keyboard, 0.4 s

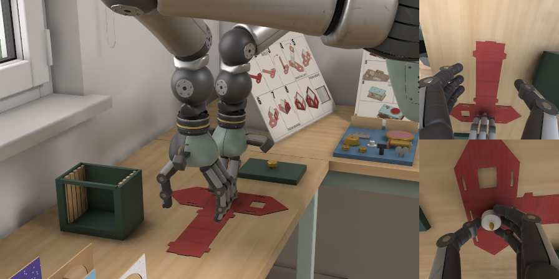R 34 521 1214, -5 100 2, -35 0 -94, 30, tips 0 -21 144, 23 16 145, 0 27 147, -23 16 145. L -33 476 1035, 0 100 1, -94 0 34, 92, tips 0 56 145, 23 -54 147, 0 -54 147, -23 -54 147. Base. Camera 550, 0 32 95, 100 1 0

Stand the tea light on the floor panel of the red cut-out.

R> f6 x15 thumb 0 -5 2 middle 0 4 1
